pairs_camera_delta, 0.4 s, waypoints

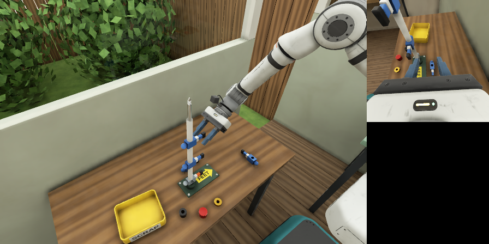R 67 63 769, -65 76 5, -58 -54 61, 46. Camera 751, -3 -73 -68

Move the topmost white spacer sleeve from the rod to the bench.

position x=+13 y=-83 z=-128 rotation rx=-0.2 ry=-0.1 rz=-0.2
